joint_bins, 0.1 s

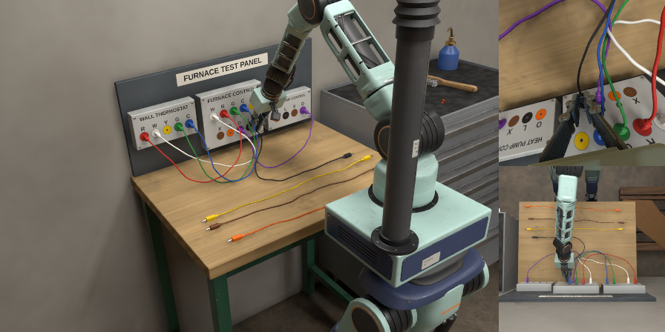R joints -4 43 -10 96 53 10 -51, 714 -28 92, 57 1 -82, -1 100 0, 11. Torso joints 407. Base. Camera -622 742 785, 77 -42 -48, -51 -86 -6

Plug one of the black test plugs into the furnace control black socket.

128 130 128 125 128 128 128 0 128 128 128 128
